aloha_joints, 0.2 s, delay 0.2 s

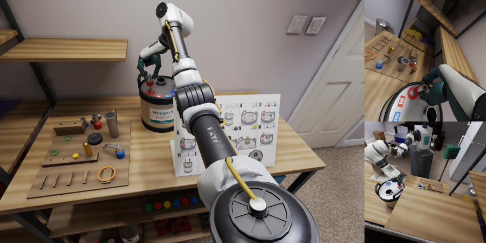R joints 75 47 51 55 -105 -50, 541 -565 269, 2 3 -100, 85 53 3, 14, tips 15 32 124, 24 61 126, 7 61 125, -10 43 56, -22 41 51. Torso joints 282. Base. Head -56 38. Camera 83 -77 609, 38 -65 -65, -83 -56 7
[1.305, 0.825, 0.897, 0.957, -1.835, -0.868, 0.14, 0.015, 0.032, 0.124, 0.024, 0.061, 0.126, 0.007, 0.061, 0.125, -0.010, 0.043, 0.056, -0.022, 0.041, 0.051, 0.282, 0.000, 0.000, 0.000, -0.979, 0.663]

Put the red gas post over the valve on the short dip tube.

[1.273, 0.831, 0.910, 0.976, -1.818, -0.866, 0.00, 0.015, 0.040, 0.122, 0.023, 0.056, 0.124, 0.006, 0.058, 0.123, -0.010, 0.043, 0.056, -0.021, 0.041, 0.052, 0.282, 0.000, 0.000, 0.000, -0.978, 0.663]
